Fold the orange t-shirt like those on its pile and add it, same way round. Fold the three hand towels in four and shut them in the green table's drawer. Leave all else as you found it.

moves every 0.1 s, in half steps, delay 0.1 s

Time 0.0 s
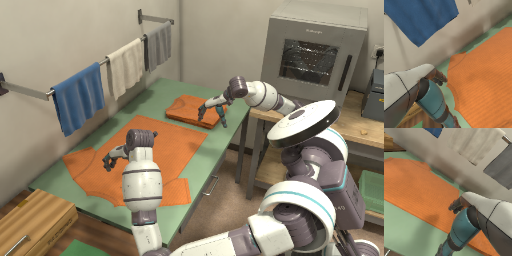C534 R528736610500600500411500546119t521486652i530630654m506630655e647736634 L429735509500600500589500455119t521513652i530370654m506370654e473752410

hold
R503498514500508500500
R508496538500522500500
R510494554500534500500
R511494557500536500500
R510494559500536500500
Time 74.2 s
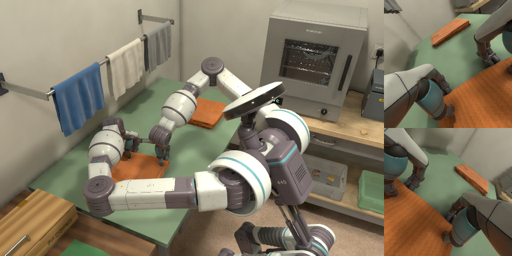C534 R463776576498600492517508598027t521534653i529583654m506581654e526676633 L420776590497600493468492406029t521468653i530419655m506418654e419719459

R500508496t500505500i500495500m500495500 L498506495t500496500i500506499m500504500
R500508496500500500500t500505500i500495500m500495500 L498506495500500500500t500496500i500507499m500504500
R500508496t500505500i500495500m500495500 L497506497t500495500i500506500m500504500
Rt500506500i500494500m500494500e495498496 L497506497497500501500m500505500
R500508496498500499500t500501500i500494500m500494500 L497506497t501495500i500506500m500505500
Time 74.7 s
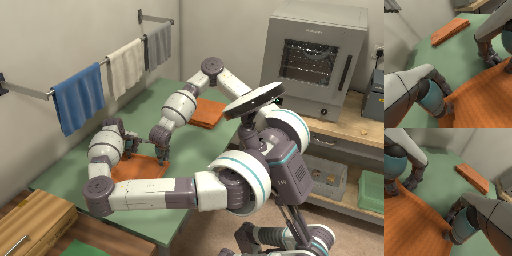C534 R463776575498600491517509598018t521538654i530578655m506575655e526676633 L420776589497600492468491406018t521464653i530427655m506423654e419719458

R500508496i500493499m500493499 L498506495t500494500i500508499m500505500
R500508496i500492499m500493499 L496506494t500494500i500508499m500505500
R498508495i500493499m500493499 L496506494498500499500t500498500i500504499m500506500
R499508493i500493499m500493499 L496508494t500499499m500507499
Ri500493499m500493499 Lm500507499
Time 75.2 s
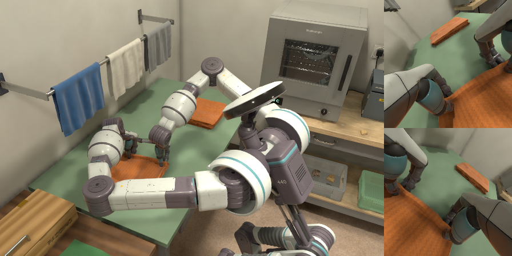C534 R463776575498599490517510598009t522539654i530570655m506567655e526676632 L420775588497599490468490406011t521462654i530432656m506429656e419718458

Ri500493499 Lm500508499
Ri500493499 Lm500507499
Rt500511498i500494498m501495498 Lt501490498i499507498m500504498
Rt502525492i499485493m501491495 Lt502476493i499516494m500507495
Rt503538486i499478489m501486493 Lt504464487i499523490m501511493
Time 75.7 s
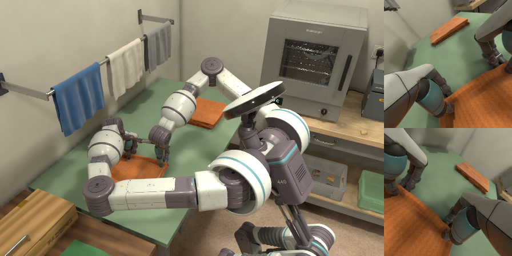C534 R463776574498599490517510598007t522537654i530565655m506564656e526676632 L420776588497599490468490406010t521464654i530433655m506434656e419718458

Rt504540484i499477489m501485492 Lt504462484i499524488m501513493
Lt504464485
Ri500476489 Lt504464485
Rt504539484 Li500525489
Lt504463485m502512494
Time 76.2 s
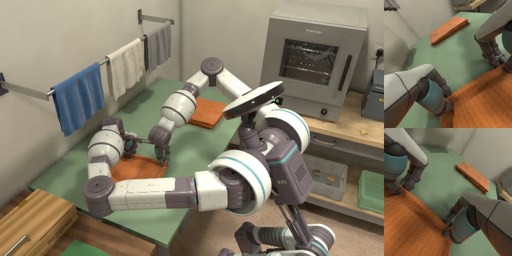C534 R463776574498599490517510598001t522541654i529563655m503562655e526676632 L420776588497599490468489406002t522459653i529435655m505436654e419718458

Rt504540483i499475488
Lt504462484i500526488m501513494
hold
hold
Lt504461484i499526488m502513494
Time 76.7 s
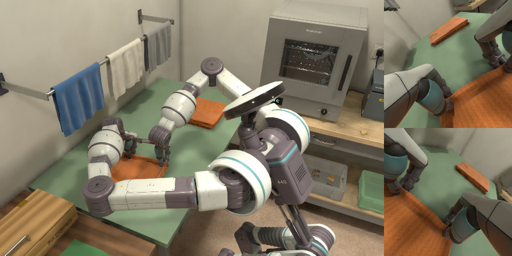C534 R463776574498599490517510598001t522541654i530563655m503562655e526676632 L420776588497599490468490406002t522459653i529436655m504437654e419718458

hold
Li499527487m503513493
Lt504460483i498527487
Lm504513493
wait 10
R498492495 L496494494
R495478491501498498500 L497478488500498500500
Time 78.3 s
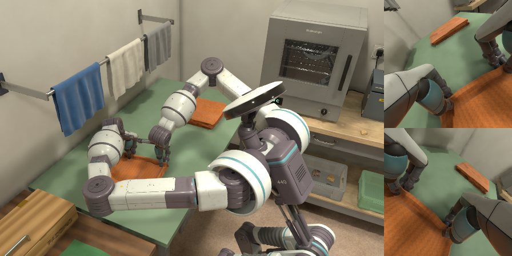C534 R463776574498599490517510598001t522541654i530563655m503562655e526676632 L420776588497599490468490406001t522459654i530437655m504438655e419718458

R495464487 L496464483
R496456483503498499500 L496454483503500499500
R499448482e499462482 L498446484
R496442483503500499500 L495442485503500499500
R498436484 L495438485e499470487
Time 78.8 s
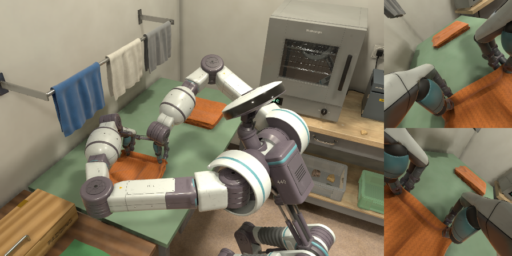C534 R462767571498600491516509598001t522541654i530563655m503562655e525670629 L419766584497600491468491406001t522459654i530437655m504439655e419715453

R497434486503500499500 L497436486503500499500e500468485
R499430487504500500500 L499428487503500499500
R500426489 L501426487503500499500
R502424490503500499500 L501422492503500499500
R502422494504500500500 L502422496503500499500e501468498
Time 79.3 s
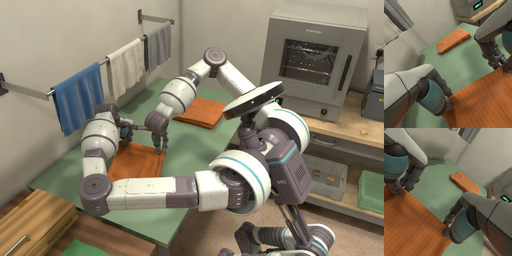C534 R461748567498600494516506598001t522541654i530563655m503562655e527659625 L418748580498600494468494405001t522459654i530437655m504439654e419708449

R504420500505500498500 L503418499503500499500e501462503
R506418501 L504418500503498499500e501468503
R507416503503498499500e526454489 L506416502503498497500e499468506
R508418506504498500500e528454490 L507416503503498497500e499466506
R507416509505498498500e530456491 L507416505503496499500t504460483e502464510
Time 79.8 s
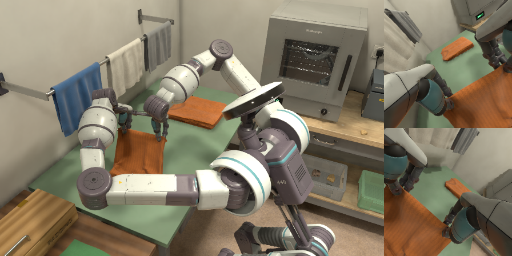C534 R463727567499600497516503599001t522541654i530563655m503562655e533648623 L420726580499600497469497405000t522459654i530437655m504440654e419700450

R511422511503498497500t504540483e531462494 L507422505503496499500e502468512
R510422513504496500500e519478495 L508422508503496499500e503468512
R511424515504496500500e531468498 L509422508504494500500e503466512
R512430518503496499500e536466496 L509428510503494499500e505466515
R512430518504496500500e536466496 L511432511503496499500e504468517
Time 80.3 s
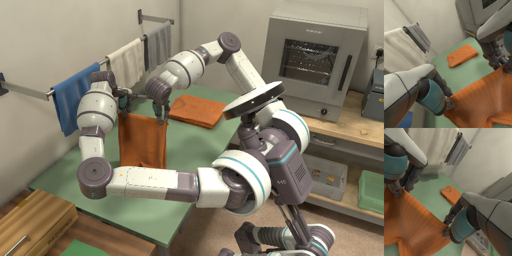C534 R465705570500600501513499599001t522541654i530563655m503562655e541638621 L422705582500600501473501404000t522458654i530437655m504440654e420690453

R512436518e533468494 L510436513504496500500e504470517
R511440520504498500500e536464491 L508442512504494502500
R511450520503498499500e536468491 L508448512502494501500
R508464517503496499500e528478496 L509454510503496499500
R503482508 L506472507
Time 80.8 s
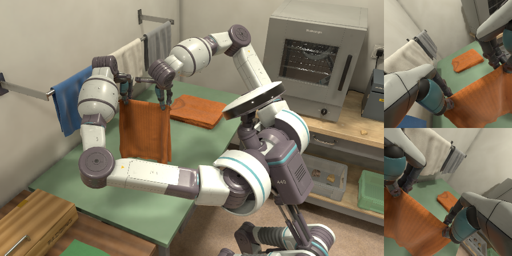C534 R468689575500600504510496599001t522541654i530563655m503562655e551629620 L424688585500600503477503403000t522458654i530437655m504440654e421682457

R499496502500500500500 L501492503
L497502501
hold
hold
hold
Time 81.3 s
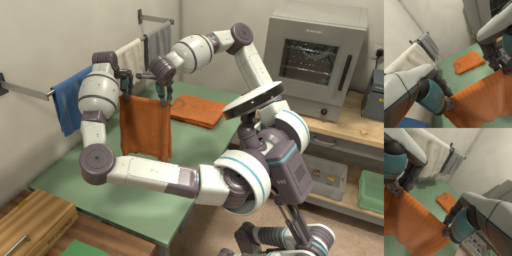C534 R468686576500600504510496599001t522541654i530563655m503562655e552628620 L425685586501600504478505403000t522458654i530437655m504440654e422681458

hold
hold
hold
hold
hold
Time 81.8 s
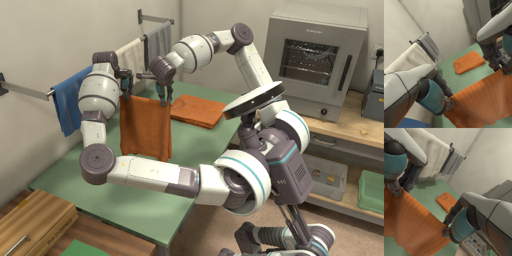C534 R469686576500600504510496599001t522541654i530563655m503562655e552628620 L425685586501600504478505403000t522458654i530437655m504440654e422681458

hold
hold
hold
hold
hold
hold
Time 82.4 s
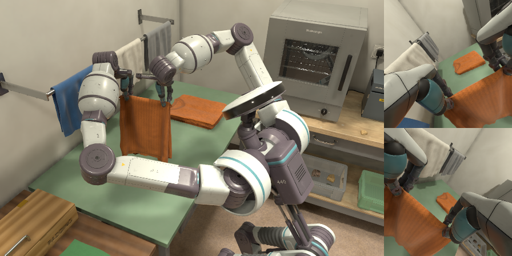C534 R469686576500600504510496599001t522541654i530563655m503562655e552628620 L425685586501600504478505403000t522458654i530437655m504440654e422681458

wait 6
R507496514502496501500 L503500508500496500500
R514494528502492501500 L506500516501494498500
R519492536502490501500 L511498520503492499500
R520492539504490500500 L515494521504490500500
R519490543507490499500 L515492521504488500500
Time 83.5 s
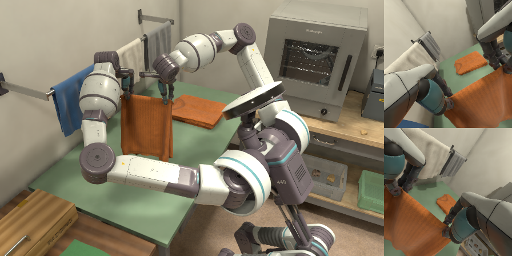C534 R471686581500600505505495600001t522541654i530563655m503562655e557629624 L426685589502600505482506402000t522458654i530437655m504440654e422680459

R519490543507488499500 L515492521504486500500
R521490548504486500500 L516492524504486500500
R523490553504486500500 L518490529506486501500
R523492558506486501500 L522490531506486501500e505482509
R521490559508486501500 L523490532506484501500
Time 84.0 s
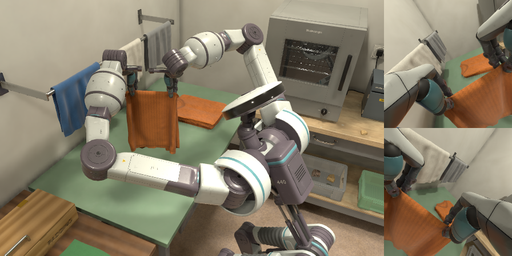C534 R475683592499600510495490599001t522541654i530563655m503562655e568632632 L430683594501600509493509401000t522458654i530437655m504440654e422678462

R523490560508484501500 L523490532508484501500
R522488561508484501500 L523490534508484501500
R522490566508484501500 L524492536508482501500
R521490568507484503500 L527492540508482501500
R522492570507482503500e563544542 L528492540510482502500e509476519
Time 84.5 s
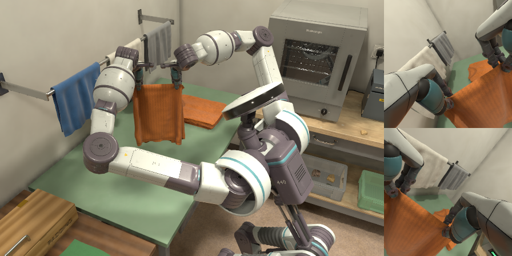C534 R481680610497599517479483596001t523541654i530563655m503561655e583638641 L436680605499599516509516402000t522458654i530437655m504440654e424674466

R523492573509482504500e556562548 L528490540510482502500e511472520
R523492575509484504500e555568545 L530490541510482502500
R521494574509484504500e554572542 L530494543509482504500
R518494575509482504500e558570538 L529494545509482504500
R520496576509482504500e555574534 L531494546511482505500
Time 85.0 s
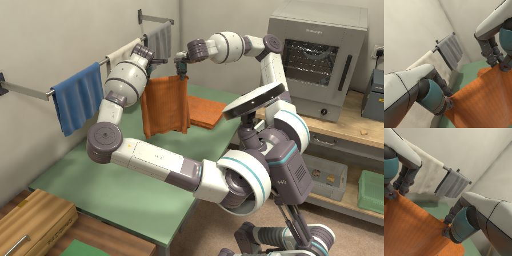C534 R487678628492597522467476591001t523541654i530563655m503561655e598654652 L443678615495597523523523406000t521458653i530437655m504440654e426668473

R522496577511484505500e561564526 L532496546511482505500
R519496578510484507500e560564521 L532494546511482505500
R518496575510484507500e561566520 L532498548511482505500
R515500576510484507500e559562514 L531500550511484505500
R512500579510484507500e554564512 L527500553510484507500
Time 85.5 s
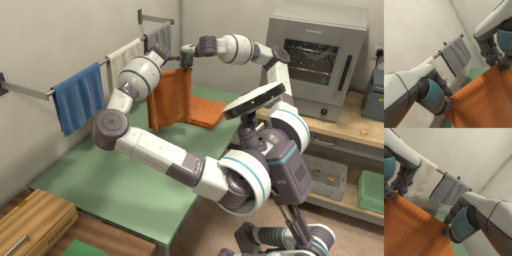C534 R491677649484594529454467583000t523542654i530564655m503561655e613671659 L451676628487594530537533413000t521457653i530438655m504440654e430662484

R508500579509484508500e549560508 L525498554510484507500
R505500580509486508500 L522500555510484507500
R503500580511486509500 L521500557512486507500
R499498580511486511500 L517500557511486509500
R495500578511486511500 L513500557509486508500e529492560
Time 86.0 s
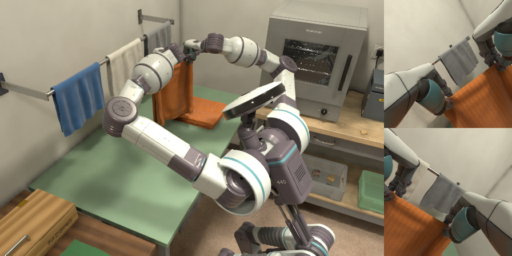C534 R494677670475591534445458572000t523542654i530564655m503561655e626685661 L457676642478591536547542423000t521457653i530438655m504440654e436658499

R492500579509486510500 L512500559509486508500e531490559
R489500578509486510500 L509500560511486509500e533492560
R487500577509488510500 L506500561511488509500e531500559
R485502576509488510500 L505500561511488509500e532502557
R484500574508488512500 L502500557509488508500e533504555
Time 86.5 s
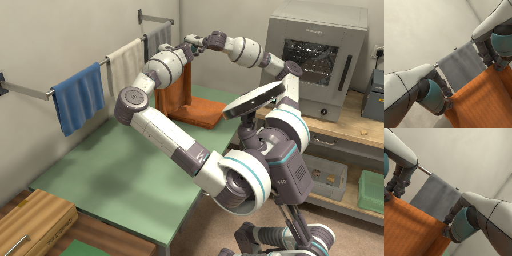C534 R491676694463585538440447560000t523542654i530564655m503561655e633691660 L460676660466585541553553434000t521457653i530438655m504440654e444657515

R483500571508490512500 L502500557509490508500e534504553
R484500569509490510500 L500502556509490508500e535504552
R481500566509490510500 L499500554509490508500e535506550
R480500563508492512500 L500500552509492510500e534508547
R480500561506492511500 L498502551509494510500
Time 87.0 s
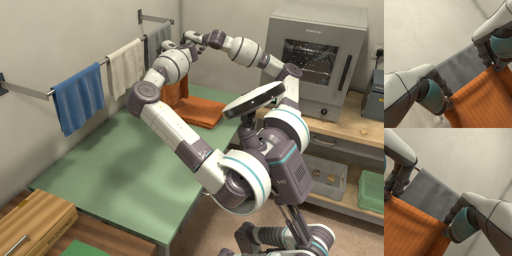C534 R487676713453579540440438550000t524542654i530564655m503561655e633694661 L460676676457579544555562444000t520457653i530438655m504440654e454658530

R482500558507494509500 L497500549509494508500e525528548
R483502556507494509500 L496502546508492508500e523542549
R481500550507494509500e486496503 L496502544508494508500
R484500548505494509500e486492503 L496502544508496508500
R486498542505496509500 L497500538506496507500
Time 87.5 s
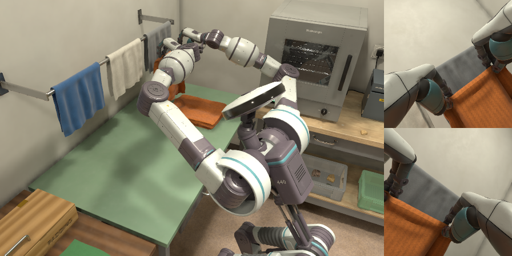C534 R482676727445573541442431544000t524542654i530564655m503561655e630695662 L459676688449573545554568451000t520457653i530438655m504440654e461665542

R487498540506496507500 L497498533506496507500
R488500538506496507500 L496500531506496507500
R489500532504498506500 L496502529504496506500
R494502519 L497502516503498503500
hold
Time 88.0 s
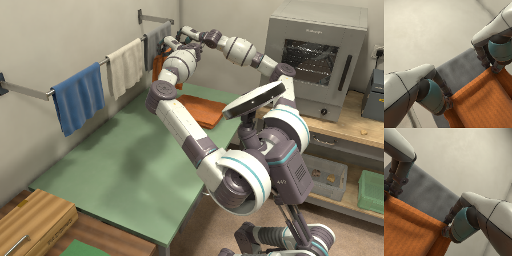C534 R478676739439568542444426538000t524542654i530564655m503561655e625695663 L457676698443568546552573456000t520457653i530438655m504440654e469668550

L499496497
hold
hold
hold
R499500502
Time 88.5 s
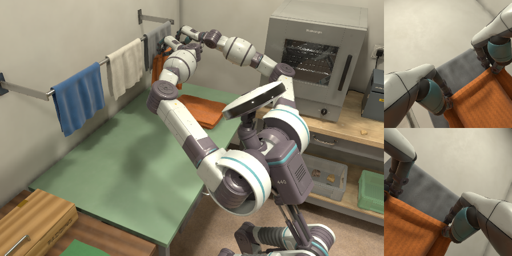C534 R478676739439567542445426538000t524542654i530564655m503561655e625695663 L457676699443567547552574457000t520457653i530438655m504440654e469668550

hold
R500498500
hold
hold
hold
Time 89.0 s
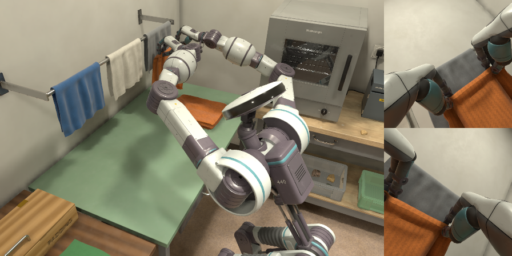C534 R478676740439567542445426538000t524542654i530564655m503561655e624695663 L457676699443567547552574457000t520457653i530438655m504440654e469668550

hold
hold
hold
hold
hold
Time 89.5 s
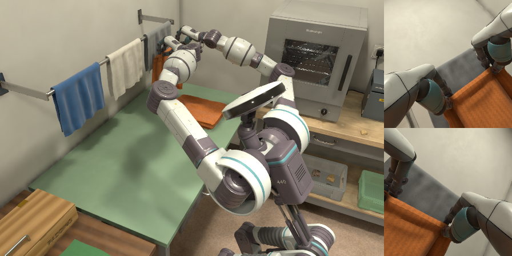C534 R478676740439567542445426538000t524542654i530564655m503561655e624695663 L457676699443567547552574457000t520457653i530438655m504440654e469668550

hold
hold
hold
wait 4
Rm501509500
hold
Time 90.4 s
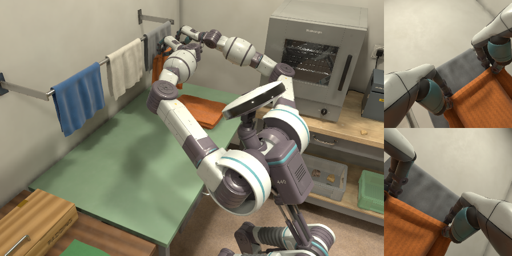C534 R478676740439567542445426538000t524542654i530564655m503561655e624695663 L457676699443567547552574457000t520457653i530438655m504440654e469668550

Rm502509500
Rm503509500
Rm502509499
Rm501509499
Rm500506499
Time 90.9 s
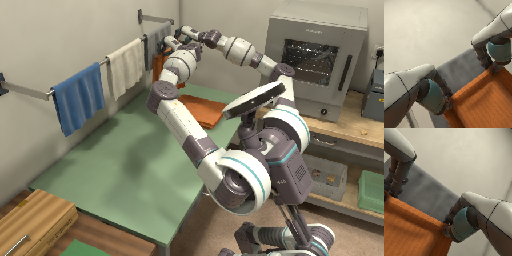C534 R478676740439567542445426538005t522546653i530565656m505576656e624695663 L457676699443567547552574457000t520457653i530438655m504440654e469668550

hold
R502500501500498500500
hold
hold
hold
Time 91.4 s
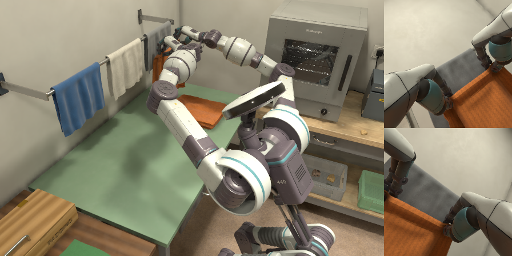C534 R478676740439567542445426538008t521547653i530566656m506583654e625695663 L457676699443567547552574457000t520457653i530438655m504440654e469668550

hold
hold
R499498497
hold
hold
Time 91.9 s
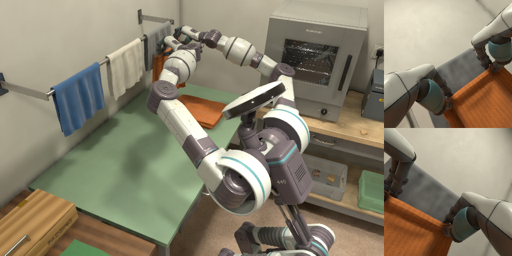C534 R478676740439567542445426538007t521547652i530566656m506583654e625695663 L457676699443567547552574457000t520457653i530438655m504440654e469668550

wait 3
Lm501491501
hold
Lm502491500
Lm502491499
Lm501491499
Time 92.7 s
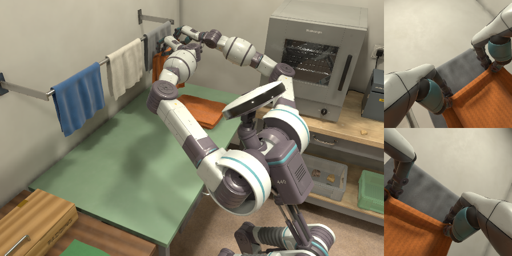C534 R478676739439567542445426538007t521547652i530566656m506583654e624695663 L457676699443567547552574457000t519454653i530436655m505429656e469668550

Lm500491499
Lm500493500
Lm500496500
hold
hold
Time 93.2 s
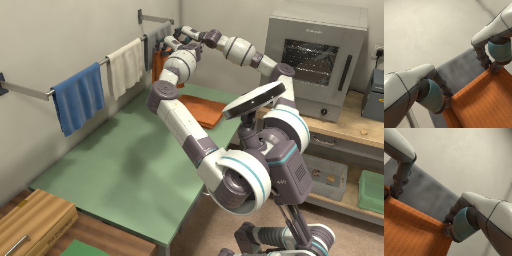C534 R478676739439567542445426538007t521547652i530566656m506583654e624695663 L457676699443567547552574457004t517450651i531436655m506417655e469668551

hold
hold
hold
hold
hold
hold
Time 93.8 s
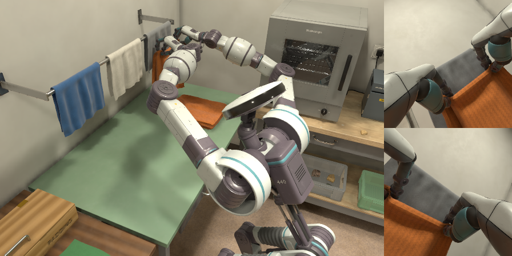C534 R478676739439567542445426538007t521547652i530566656m506583654e624695663 L457676699443567547552574457003t516450651i531436655m506416655e469668551

hold
hold
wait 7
R488514502 L488512502500496500500e497524507
R477528503 L477528503500492500500e496540514
R469542506 L472542505500490500500e498542514
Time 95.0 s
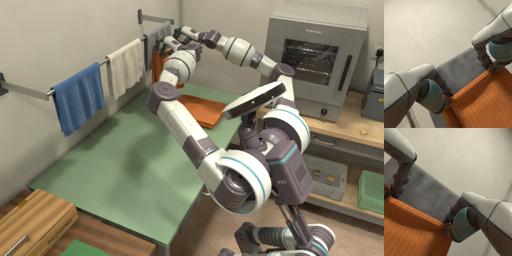C534 R476678739439567542445426538007t521547652i530566656m506583654e624695663 L456677699442567546553574458003t516450651i531436655m506416655e469670551

R472544505 L473546506500490500500e502532512
R483546499 L485544500500492500500e499524506
R499542493 L501544494499494502500e499518506
R522540490 L520540489500496500500
R540536487499500497500 L540538487499496497500
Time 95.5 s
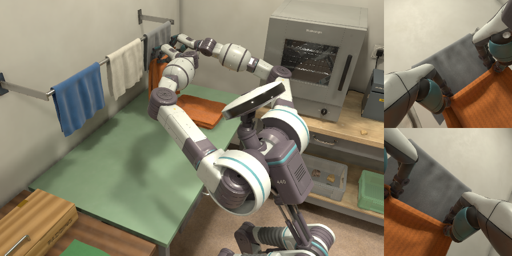C534 R471688740439567542445426538007t521547652i530566656m506583654e621699664 L451688699439567542556574462003t516449651i531436655m506416655e469678554

R557534483497500497500 L557532483497496497500
R569532481497500497500 L570530480494498498500e508502506
R574532479496500494500e574504479 L571530476495500496500e507500505
R573534477496500494500e573500477 L571532476495500496500e508506508
R567538476496500494500e568506477 L567538476496498494500e509512510
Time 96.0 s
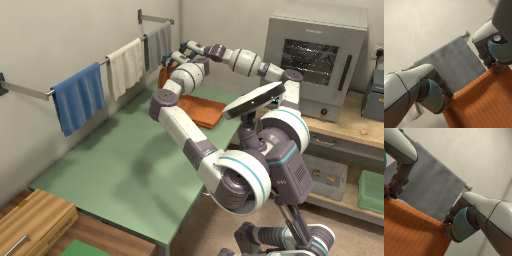C534 R486698735441569541443428539007t521547652i530566656m506583654e637703660 L466698695440570540558572461002t516449651i531436655m506416655e469680555

R564548477495498491500 L562546476494498493500e509516510
R560554477493498491500 L559550479492500492500e507516509
R557552479493500491500 L555554478492500492500e505520509
R555550478493500491500 L553550477493498491500e507518509
R553556477493498491500 L551554478493498491500e509520510
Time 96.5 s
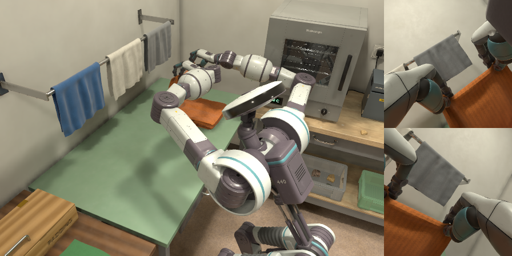C534 R504711729446575538438434542007t521548652i530566656m506583654e653705654 L485711688445575536563566458002t516449651i531436655m506416655e471685557

R550554480494498493500 L548550479492500492500
R547552481494500493500 L547550481492500492500
R545550482495500491500 L545548480494500493500
R543548481494500493500 L543546481496500494500
R538544481496500494500 L538542483e508518508
